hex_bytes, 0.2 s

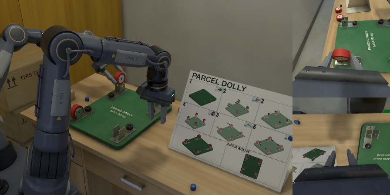R 28 664 1012, 0 100 0, -85 0 53, 36. L -134 702 1403, 65 68 -33, -59 17 -79, 54. Base. Camera 1550, -1 50 87, 100 2 0

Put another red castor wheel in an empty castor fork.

800800800800800800AC87EE808813800800800989800800800
